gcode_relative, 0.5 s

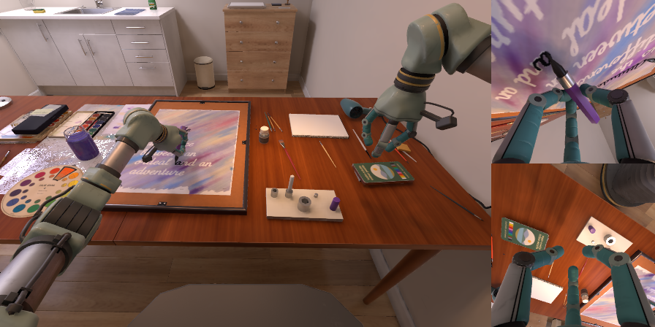R 536 -325 980, 0 0 -100, 5 100 0, 34, tips 0 -25 146, 22 13 147, -22 13 147. L 757 238 813, 63 -14 -77, 23 97 0, 10, tips 0 20 146, 5 -8 143, -7 -8 142. Base. Head 0 42. Camera 110 -1 1309, 74 0 -67, 0 -100 0

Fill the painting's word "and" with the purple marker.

T2 G91 G1 X0.3 Y-7.2 Z0.3 A0.0 B0.0 C0.0 S0.0
